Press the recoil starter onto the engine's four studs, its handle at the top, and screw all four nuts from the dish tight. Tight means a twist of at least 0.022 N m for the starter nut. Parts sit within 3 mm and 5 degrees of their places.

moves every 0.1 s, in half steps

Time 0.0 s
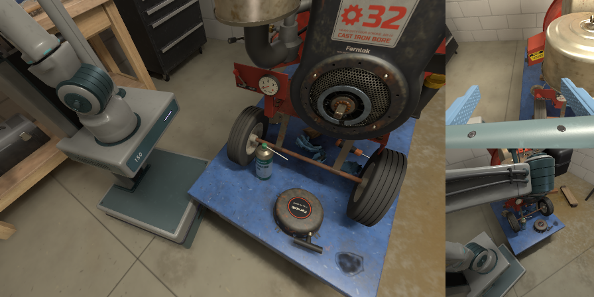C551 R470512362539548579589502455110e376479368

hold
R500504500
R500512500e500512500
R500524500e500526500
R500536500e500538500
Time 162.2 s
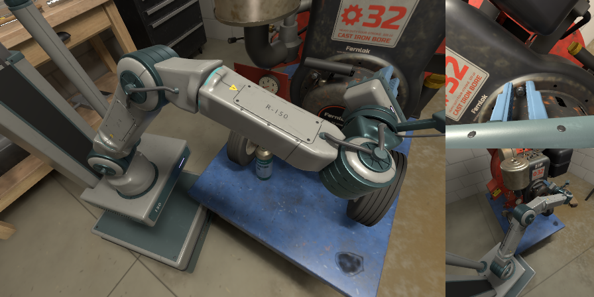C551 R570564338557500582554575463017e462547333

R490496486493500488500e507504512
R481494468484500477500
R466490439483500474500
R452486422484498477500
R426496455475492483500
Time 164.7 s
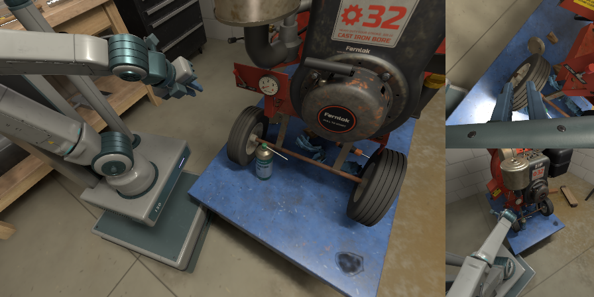C551 R468590381537578550587452510017e363526331

R490564580474480470500e504494519
R504568580479480471500e529486529
R515570578482480473500e552480537
R526572576482480476500
R534572571484482477500
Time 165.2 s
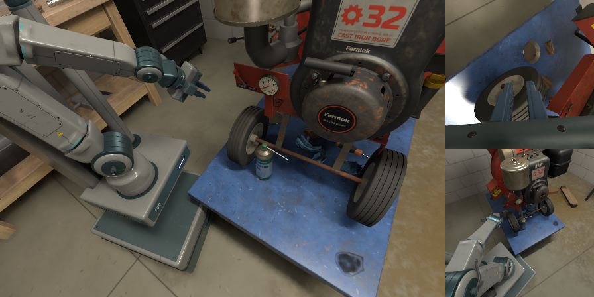C551 R471609403548577543569437537017e373522338

R540572570486482481500
R545572569486482486500
R549572567485480490500
R550572565484480492500
R554572563482480495500
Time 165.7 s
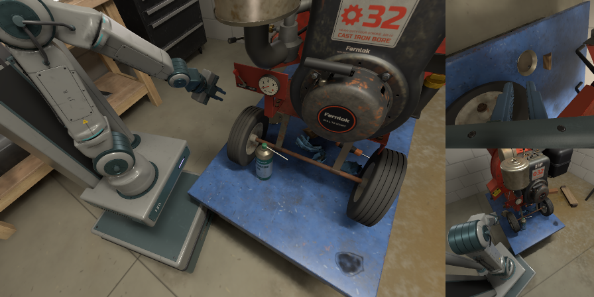C551 R482626419549577541554436555017e406519353

R557572562481482497500
R556572560478482500500
R560572555477482502500
R560572555477482502500
R559570549477484502500e539560611
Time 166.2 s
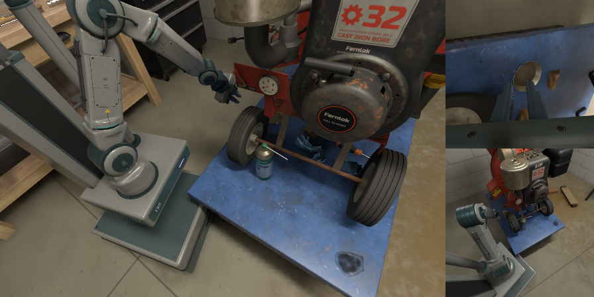C551 R497646435542584533542449575017e426530380

R539546531484490502500
hold
R504498498
hold
hold
hold
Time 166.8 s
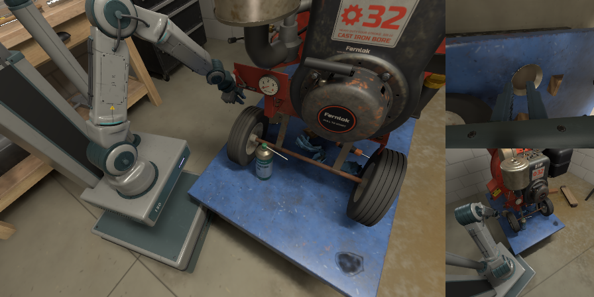C551 R502652439540587529539455580017e428535390

R527530518489492502500
R555560537477484502500
R569576544472482503500
R572566536473482504500
R578566528474480507500e544604571
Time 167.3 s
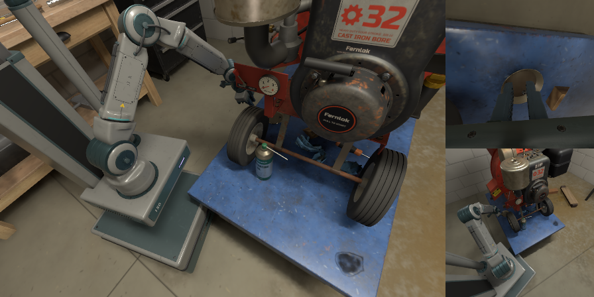C551 R515666447535592517529472591017e435553408

R583562520474478507500
R589554512473476511500
R592544497474476517500e578616516
R586528480477476523500e584612494
R572512472480476525500e587602472
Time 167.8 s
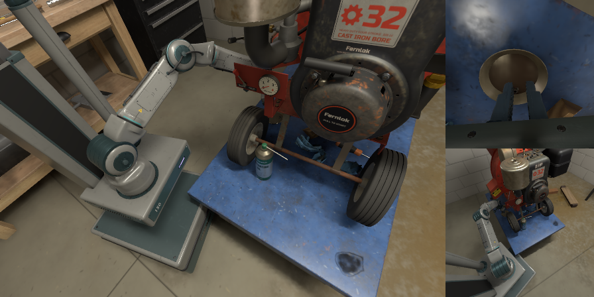C551 R536679448522597502512495599017e454583416

R547500476489486517500e559566473
R516500491496494507500e522526488
Re503504499
hold
R502500501503502499500
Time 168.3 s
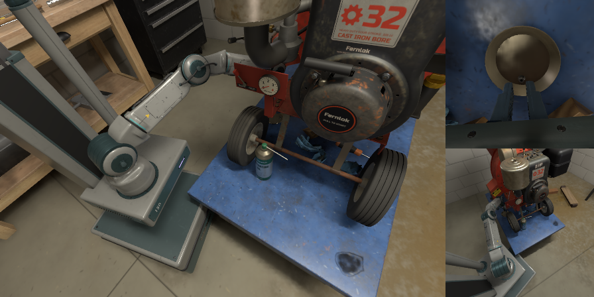C551 R544680445512599496503504600017e461592412

R503522502503514499500
R506548502506528499500
R506554502504522498500
R506538499e502534508
R503524499500502500500e500528507
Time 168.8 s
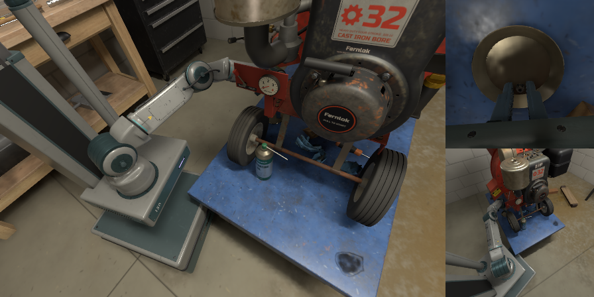C551 R545689445512599497517501599017e463600413

R502514501e499516502
Re500506500
hold
hold
R499496497497484501500
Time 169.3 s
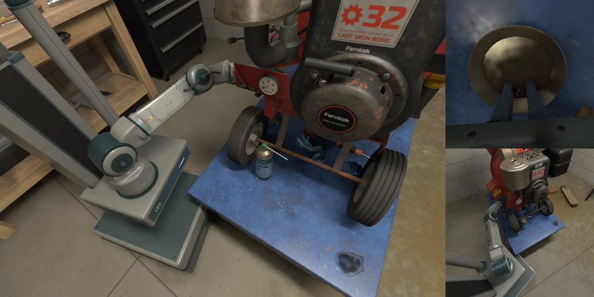C551 R545691445512599497517501598017e463602413

R501494496497470501500
R499496497497478501500
R498502499
R500502500500498500500
hold
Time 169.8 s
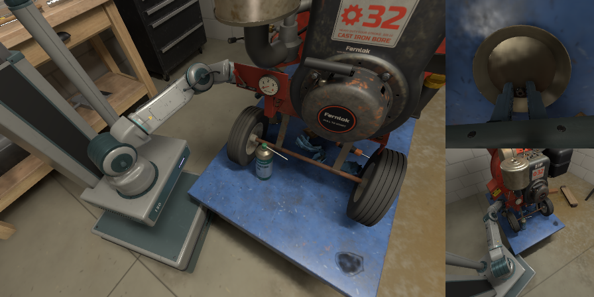C551 R545691445512599496503503600017e463601413

hold
R498500499500500500493
hold
R500500500500500500496
hold
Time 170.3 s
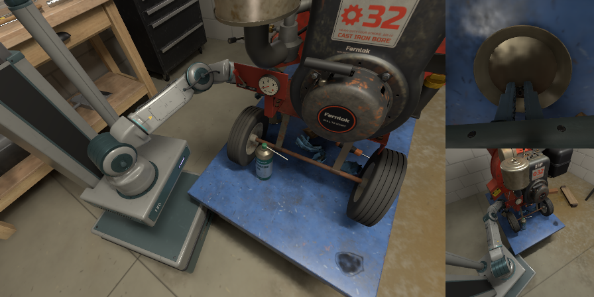C551 R545691444512599497503503600010e463601413

R500498500500500500496
R498488499
R497474501
R496456502
R492448502
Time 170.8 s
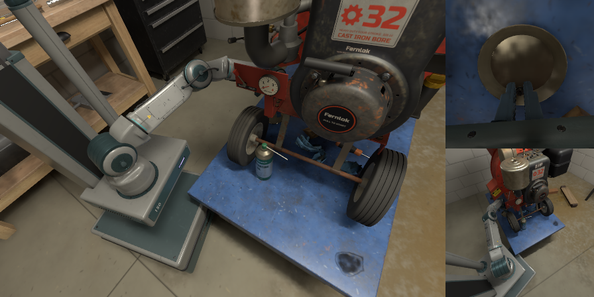C551 R545686444512599497503503600010e462597413

R494462501
R497486501
hold
hold
R459496504506532494500
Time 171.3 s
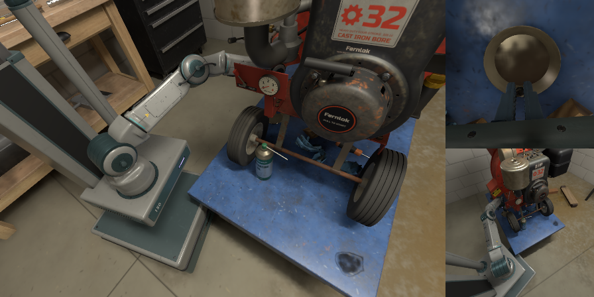C551 R544681445512599497503503600010e460593413

R415490505511562488500
R390482503513572487500
R389488493516574494500
R390488484522572500500
R391490475525568502500
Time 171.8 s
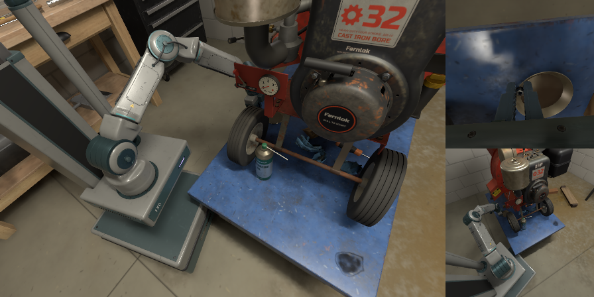C551 R517678444518598501561488579010e436573422

R394490467524564504500
R396490461524562507500
R401488450525560510500e456428465
R405488441524558511500
R410488437522558515500
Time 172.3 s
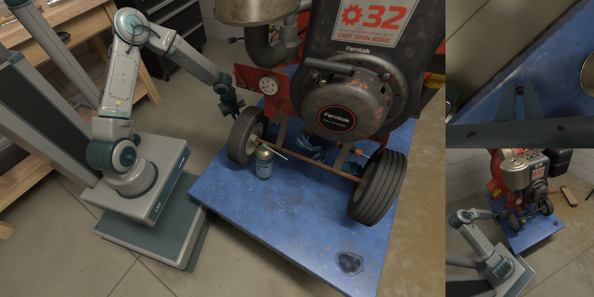C551 R490675432517598514594480528010e422552414

R417486430520558516500
R424484422519558518500
R429480416515558520500e495448436
R438476410515558524500e494456438
R449472408515558527500e499460437
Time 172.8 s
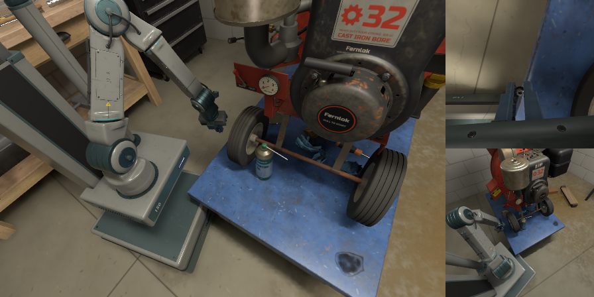C551 R472671413512597523597494478010e420537396

R464466403514558529500e506464434
R475462401514560533500e510468435
R493456403515560534500e516476436
R508450406517558536500e522482442
R526444411521556533500e532492452
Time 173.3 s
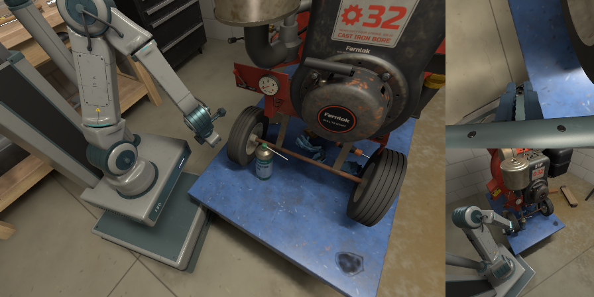C551 R466659385499593536564528428010e423528379

R541442417525556531500e540500462
R557442423527552528500
R565444428526548525500
R575446432527546521500
R581446437528544516500
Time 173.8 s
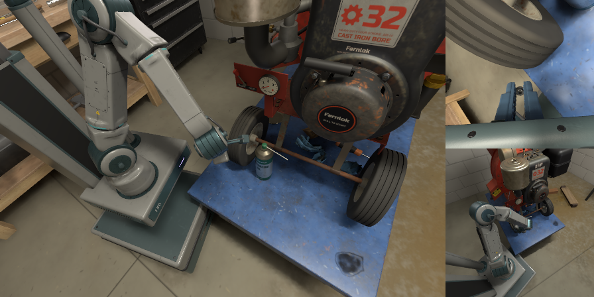C551 R478645367498583556520555419010e436530369

R588448441529540510500e565528471
R593452444529538507500e565532471
R596456444527536506500e564534466
R597456445528534505500e560532461
R596456447529532503500e555534458
